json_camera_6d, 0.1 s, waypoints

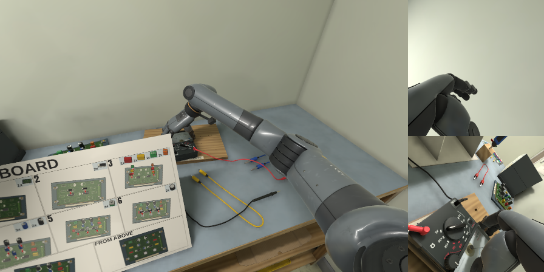R -101 15 741, -7 62 78, -93 24 -27, 91, tips 22 -11 123, 28 98 125, 6 96 125, -17 94 123. L -493 -185 334, -51 -10 85, -12 99 5, 96, tips 17 13 122, 29 -106 123, 6 -107 125, -18 -107 121. Base. Head -18 39. Camera 518, 0 -78 -63
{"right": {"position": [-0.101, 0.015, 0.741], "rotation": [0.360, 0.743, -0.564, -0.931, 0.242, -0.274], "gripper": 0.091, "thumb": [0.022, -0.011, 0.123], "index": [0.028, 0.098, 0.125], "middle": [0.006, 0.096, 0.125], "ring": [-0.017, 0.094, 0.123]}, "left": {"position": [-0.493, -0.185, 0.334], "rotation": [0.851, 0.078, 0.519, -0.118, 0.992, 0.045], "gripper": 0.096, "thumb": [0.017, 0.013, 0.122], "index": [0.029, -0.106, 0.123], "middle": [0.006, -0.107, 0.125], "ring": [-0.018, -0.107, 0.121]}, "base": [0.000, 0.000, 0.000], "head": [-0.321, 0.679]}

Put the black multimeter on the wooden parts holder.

{"right": {"position": [-0.101, 0.018, 0.743], "rotation": [0.355, 0.746, -0.563, -0.933, 0.239, -0.270], "gripper": 0.077, "thumb": [0.021, 0.022, 0.126], "index": [0.027, 0.088, 0.126], "middle": [0.006, 0.084, 0.125], "ring": [-0.015, 0.080, 0.123]}, "left": {"position": [-0.493, -0.186, 0.334], "rotation": [0.853, 0.078, 0.515, -0.115, 0.993, 0.041], "gripper": 0.096, "thumb": [0.017, 0.013, 0.122], "index": [0.029, -0.106, 0.123], "middle": [0.006, -0.107, 0.125], "ring": [-0.018, -0.107, 0.121]}, "base": [0.000, 0.000, 0.000], "head": [-0.334, 0.679]}
